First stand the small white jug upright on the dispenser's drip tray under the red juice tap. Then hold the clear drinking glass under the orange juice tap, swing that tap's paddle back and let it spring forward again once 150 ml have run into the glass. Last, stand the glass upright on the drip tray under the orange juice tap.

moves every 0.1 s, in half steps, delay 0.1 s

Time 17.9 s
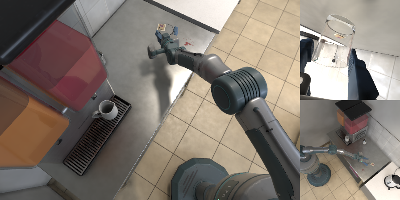C570 R512698415470542586406500467087e560611291

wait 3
R502498496
R502500496
hold
hold
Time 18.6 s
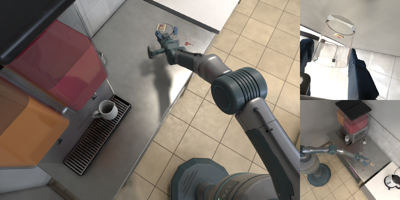C570 R512698415470541586406500467086e560611291

R502484494
R502466492
R502436494
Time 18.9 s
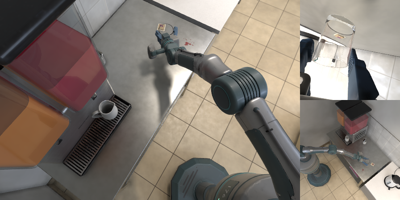C570 R512698415470542586406500467086e560610291

R503422490
R502430492
